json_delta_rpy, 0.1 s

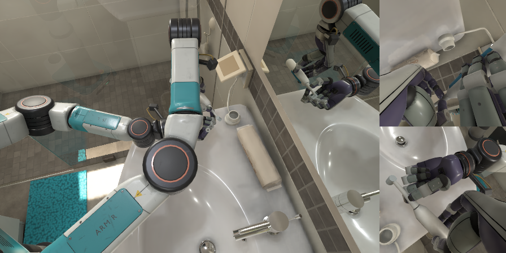R 652 -202 1033, 46 -31 -83, -79 30 -54, 23, tips 13 28 122, 21 65 123, 3 66 123, -12 63 120, -28 61 108. L 617 -274 1061, 65 -47 60, -22 64 74, 0, tips 16 -39 104, 19 -55 103, 7 -33 70, -8 -29 64, -17 -31 57. Camera 262 -409 1633, 41 25 -88, 51 -86 -1

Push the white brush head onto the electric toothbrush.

{"right": {"position": {"x": -2.1, "y": -1.4, "z": 0.3}, "grip": 0.09}, "left": {"position": {"x": -0.3, "y": -0.2, "z": 0.4}, "rotation": {"roll": -0.9, "pitch": 0.7, "yaw": -0.6}}}
